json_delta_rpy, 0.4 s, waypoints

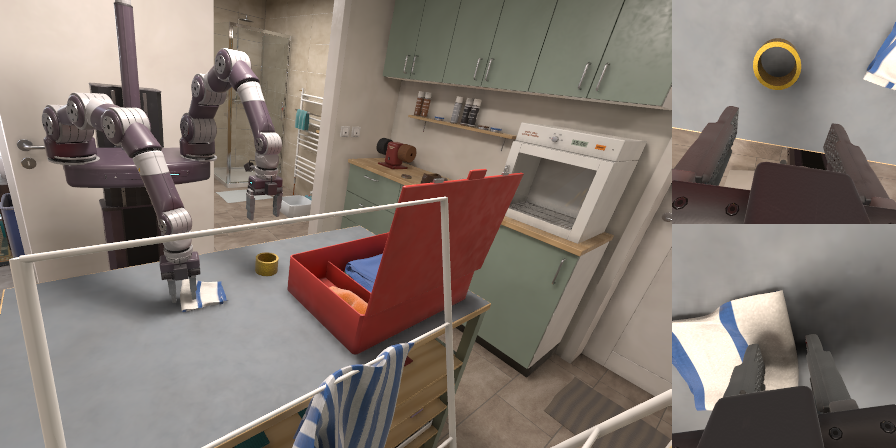R 522 -5 859, 1 5 -100, -23 -97 -6, 40. L 458 262 1045, -1 -1 -100, 1 -100 1, 80. Base. Camera 1373 -227 1462, -70 61 -38, 61 78 13

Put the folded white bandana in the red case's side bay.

{"right": {"position": {"x": -0.7, "y": 0.2, "z": -3.5}, "rotation": {"roll": 0.0, "pitch": -0.1, "yaw": 0.0}}, "left": {"position": {"x": 0.0, "y": 0.1, "z": -0.1}}, "base": {"forward": 0.0, "left": 0.1, "turn_left": 0.0}}
